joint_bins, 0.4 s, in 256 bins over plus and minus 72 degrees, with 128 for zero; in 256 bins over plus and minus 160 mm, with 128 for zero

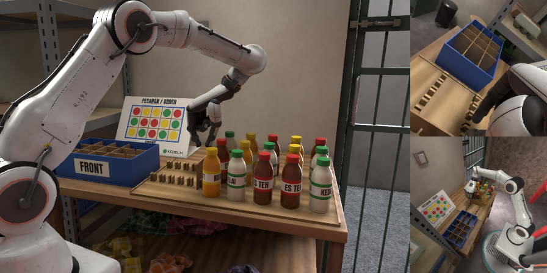R joints 17 35 70 -4 114 -157, 633 -58 120, 0 2 -100, -15 99 2, 2, tips 21 50 177, 23 83 178, 9 62 105, -14 57 94, -30 55 84. Torso joints 385. Camera -200 -496 379, 86 45 -25, 46 -89 0

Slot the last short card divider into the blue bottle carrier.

130 132 121 123 133 124 4 128 128 128 128 128 128 128 128 128 128 128 128 128 128 128 128
